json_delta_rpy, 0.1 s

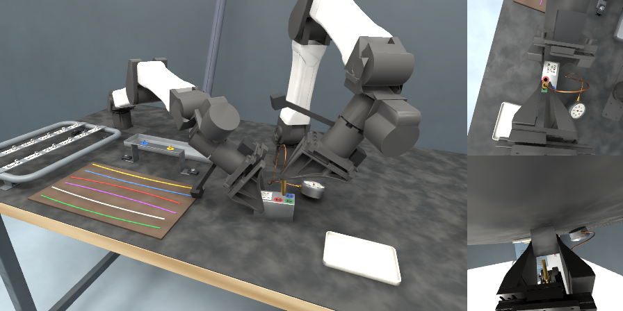R 315 312 25, -21 80 -56, -97 -24 1, 40. L 319 359 112, 11 -43 -90, -98 -19 -3, 11. Camera 811 461 380, -83 -36 -43, -41 91 4

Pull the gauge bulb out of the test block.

{"right": {"grip": 0.47}, "left": {"position": {"x": -0.5, "y": -0.1, "z": 0.2}, "grip": 0.09}}
